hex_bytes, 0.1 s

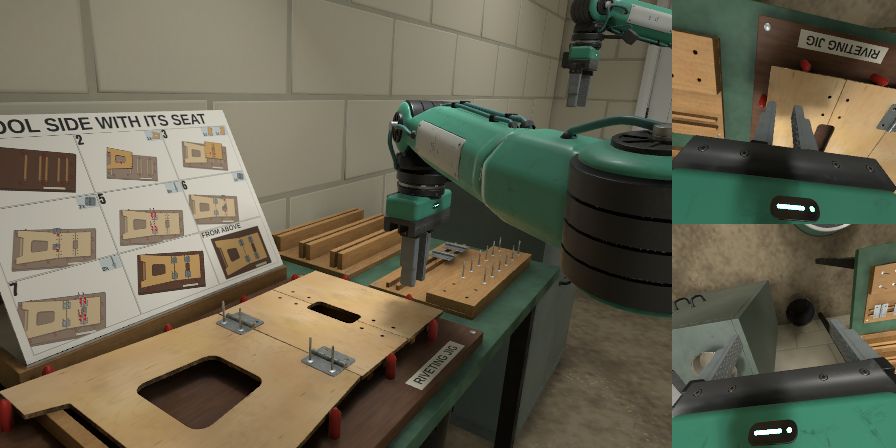R 580 18 1205, 0 100 0, -59 0 -81, 110. L 121 259 655, -1 100 0, -59 -1 -81, 20. Base. Camera 338, 1 27 96, 100 -4 0

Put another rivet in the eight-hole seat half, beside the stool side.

7FF7FC8028008008000007F96E5806800800800D11800800800
